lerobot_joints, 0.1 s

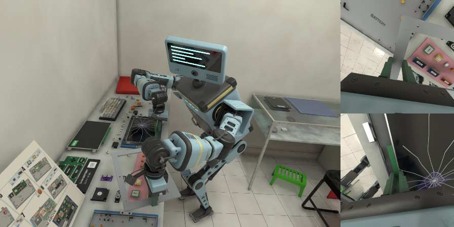R joints 136 17 -91 117 99 -87 37, 391 -14 30, 0 0 -100, 88 -47 0, 11. L joints 137 45 -84 42 85 -105 -8, 636 508 113, -1 1 -100, -9 -100 -1, 26. Torso joints 257. Base. Camera 862 983 742, -42 -77 -48, -89 44 9
{"right_j1.pos": 135.9, "right_j2.pos": 17.3, "right_j3.pos": -91.3, "right_j4.pos": 116.8, "right_j5.pos": 99.2, "right_j6.pos": -87.2, "right_j7.pos": 37.0, "right_grip.pos": 10, "left_j1.pos": 137.0, "left_j2.pos": 44.5, "left_j3.pos": -84.1, "left_j4.pos": 42.4, "left_j5.pos": 84.7, "left_j6.pos": -105.4, "left_j7.pos": -7.6, "left_grip.pos": 24, "t1.pos": 257.1, "forward.pos": 0.0, "left.pos": 0.0, "turn_left.pos": 0.0}

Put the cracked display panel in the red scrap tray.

{"right_j1.pos": 136.8, "right_j2.pos": 17.3, "right_j3.pos": -90.3, "right_j4.pos": 116.5, "right_j5.pos": 100.4, "right_j6.pos": -88.1, "right_j7.pos": 36.9, "right_grip.pos": 0, "left_j1.pos": 137.0, "left_j2.pos": 44.6, "left_j3.pos": -84.1, "left_j4.pos": 42.4, "left_j5.pos": 84.7, "left_j6.pos": -105.4, "left_j7.pos": -7.6, "left_grip.pos": 0, "t1.pos": 257.2, "forward.pos": -0.1, "left.pos": 0.1, "turn_left.pos": 0.0}
